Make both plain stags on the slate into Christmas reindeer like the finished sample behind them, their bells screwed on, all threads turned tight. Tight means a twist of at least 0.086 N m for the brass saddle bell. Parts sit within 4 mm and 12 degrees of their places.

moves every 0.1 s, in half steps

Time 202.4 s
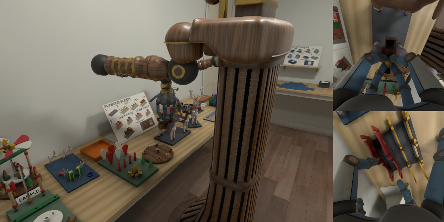C522 R498651681489599508477505403086t500447679i646500657m500552679r354500657e605550661 L497635570500600500597500522017t500519678i518500679m500482678r482500679e417536511

L501498497500536500500e499492503
L501498497500572500500e502482505
L501498497500588500500
L500498496500592500500e502478504
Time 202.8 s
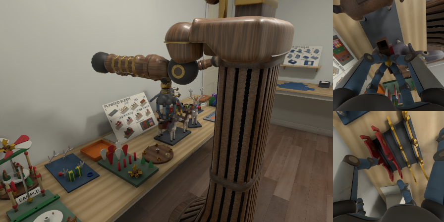C522 R498651681489599508477505403086t500447679i646500657m500552679r354500657e605550661 L497635571500600500595500469017t500519678i518500679m500482678r482500679e417533512

L500498496500594500500
L500498496500592500500e505480506
L500498496499592498500
L500498496500592500500e501486502
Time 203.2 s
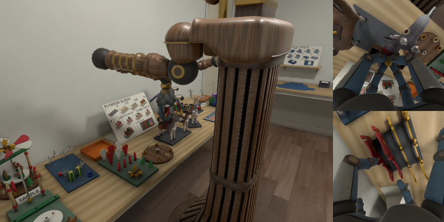C522 R498651681489599508477505403086t500447679i646500657m500552679r354500657e605550661 L497635571500600500559500419017t500519678i519500679m500482678r482500679e418529514

L500498496500592500500
L501498497500592500500e505484506
L500498496500592500500
L500498496500592500500e504486505
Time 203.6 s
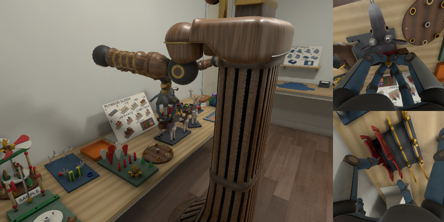C522 R498651681489599508477505403086t500447679i646500657m500552679r354500657e605550661 L497635571500600500484500401017t500519678i519500679m500482678r482500679e419525515

L500498496500592500500
L500498496500592500500e504486505
L498498496500594500500
L498498496500594500500e507486506
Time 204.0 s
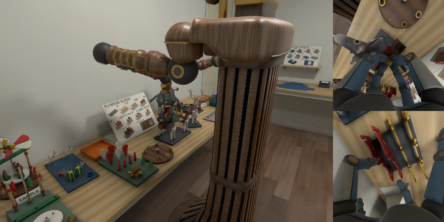C522 R498651681489599508477505403086t500447679i646500657m500552679r354500657e605550661 L497635571500600500423500437017t500518678i518500679m500482678r482500679e420522515

L500498496500592500500
L500498496500592500500t500493497i487502493e504490505
L498498496500592500500
L498498496501592502500e504488505
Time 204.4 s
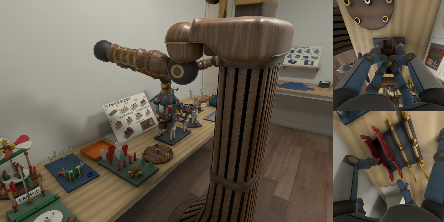C522 R498651681489599508477505403086t500447679i646500657m500552679r354500657e605550661 L497635571501600500400501493017t500519679i518500679m500482678r482500680e421519516

L498498496501592502500
L498498496500592500500e507490506
L498498496500592500500
L498498496500592500500e503490503
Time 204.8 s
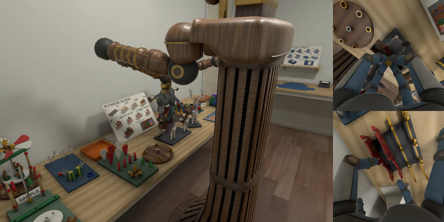C522 R498651681489599508477505403086t500447679i646500657m500552679r354500657e605550661 L497635570500600500426500567017t500519679i518500679m500482678r482500680e422517517

L498498496500592500500
L498498496500592500500e504492505
L498498496500592500500
L499498498501592502500e504492505
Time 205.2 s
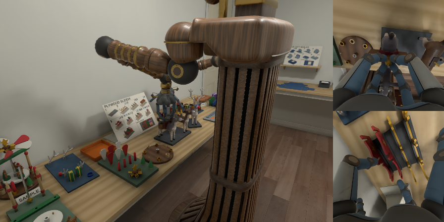C522 R498651681489599508477505403086t500447679i646500657m500552679r354500657e605550661 L497635570500600500487500599017t500519679i518500679m500482678r482500680e423515518

L499498498500592500500
L499498498500592500500e503492503
L498498496502592499500
L498498496502592499500e503494501
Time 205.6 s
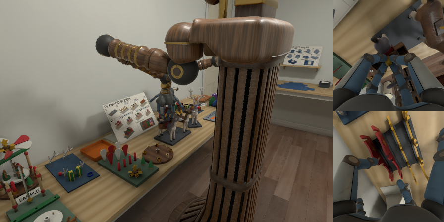C522 R498651681489599508477505403086t500447679i646500657m500552679r354500657e605550661 L497635570500600500555500584017t500519679i518500679m500482678r482500680e423513518

L499498498500564500500
L501498497500526500500
hold
hold
Lt500495498i491501496m501507497r510500495
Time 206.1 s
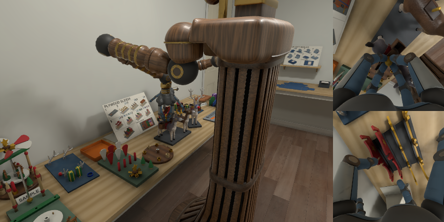C522 R498651681489599508477505403086t500447679i646500657m500552679r354500657e605550661 L497635570501600500571500571018t500519679i519500679m500482679r481500680e424512518

Lt500499499i498500499m500502499r502500499
Lt500501500i501500500m500499500r499500500
Lt500501500i501500500m500499500r498500500
Lt500502500i502500500m500498500r498500500
Lt500503500i502500500m500498500r498500500
Lt500504499i504500499m500496499r496500499
Lm500497500r496500500
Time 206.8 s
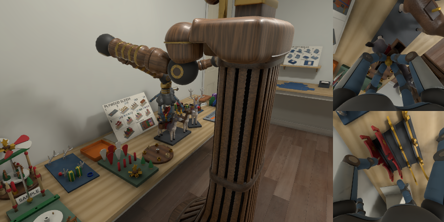C522 R498651681489599508477505403086t500447679i646500657m500552679r354500657e605550661 L497635570500600500571500571025t500523679i522500679m500479679r478500680e424512519

Lt500501500r497500500
hold
Lm500499500r500500499
Lm500499500
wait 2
L499500498500488500500
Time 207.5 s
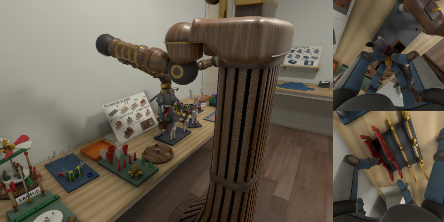C522 R498651681489599508477505403086t500447679i646500657m500552679r354500657e605550661 L497635570500600500571500571029t500524679i524500679m500476679r476500679e424512519

L501500497500454500500e501504502
L500498496501422502500
L500498496501408502500e497510499
L501500497500408500500
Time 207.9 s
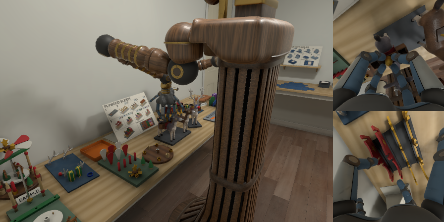C522 R498651681489599508477505403086t500447679i646500657m500552679r354500657e605550661 L497635570500600500527500596029t500524679i524500679m500476679r476500679e423513518

L499498498500408500500e494510496
L499498498500408500500
L501500497500408500500e497510499
L501500497500408500500
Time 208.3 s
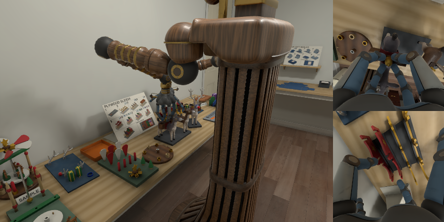C522 R498651681489599508477505403086t500447679i646500657m500552679r354500657e605550661 L497636570501600500458500591029t500524679i524500679m500476679r476500679e422515517

L501498497501408502500e498510501
L500498496501408502500
L500500496500408500500e497512499
L501500497500408500500
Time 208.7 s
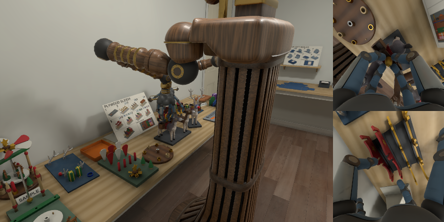C522 R498651681489599508477505403086t500447679i646500657m500552679r354500657e605550661 L497635570500600500413500549028t500524679i524500679m500476679r476500679e421517517

L501498497500408500500e497512497
L501498497500408500500
L501498497500408500500e497514497
L501500497500408500500
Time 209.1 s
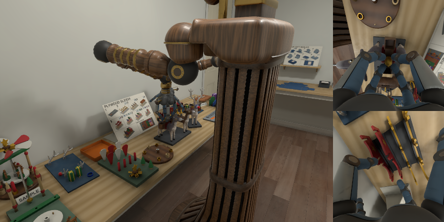C522 R498651681489599508477505403086t500447679i646500657m500552679r354500657e605550661 L497635570500600500404500472029t500524679i524500679m500476679r476500679e421520516

L501500497500408500500e497514499
L499498498500406500500
L499498498500406500500e497516497
L500500496500408500500
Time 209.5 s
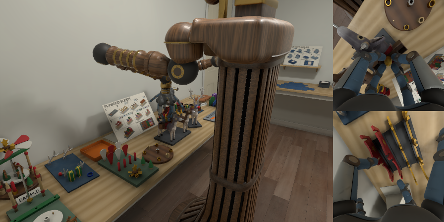C522 R498651681489599508477505403086t500447679i646500657m500552679r354500657e605550661 L497635571500600500446500416029t500524679i524500679m500476679r476500679e419523515

L501500497501408502500e497514499
L501500497500408500500
L501498497500408500500e496516495
L500498496500408500500
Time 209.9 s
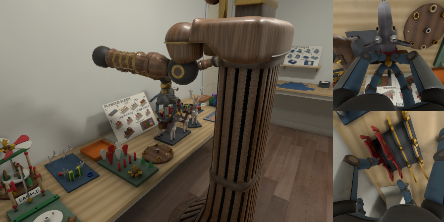C522 R498651681489599508477505403086t500447679i646500657m500552679r354500657e605550661 L497635571500600500514500401029t500524679i524500679m500476679r476500679e419526514

L500498496500408500500e496514495
L501500497500408500500
L501500497501408502500
L501500497501408502500e496522495
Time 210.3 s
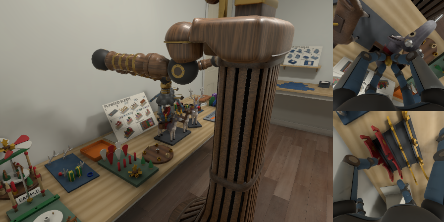C522 R498651681489599508477505403086t500447679i646500657m500552679r354500657e605550661 L497635570500600499575499434028t500524679i524500679m500476679r476500679e418531513

L501498497503408501500e498518496
L503498497502408499500e494516492
L500498496500408500500
L498498496500414500500e498522495
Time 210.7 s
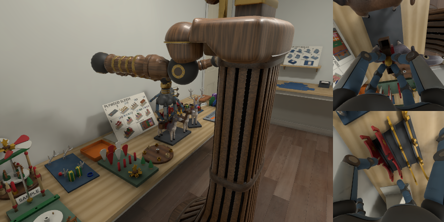C522 R498651681489599508477505403086t500447679i646500657m500552679r354500657e605550661 L497635570500600500600500499028t500524679i524500679m500476679r476500679e417534512

L501500497500448500500
L501500497500482500500
hold
hold
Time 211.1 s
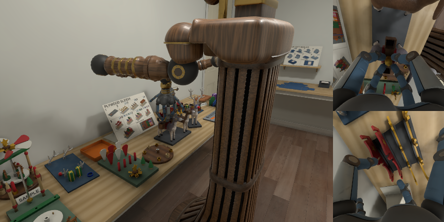C522 R498651681489599508477505403086t500447679i646500657m500552679r354500657e605550661 L497635570500600500597500523028t500524679i524500679m500476679r476500679e416536511

Lt500497500i498500500m500502500r502500500
Lt500495500i496500500m500504500r504500500
Lt500495500i496500500m500505500r504500500
Lt500495500i495500500m500505500r505500500
Lt500500499i495500500m500505500r505500500
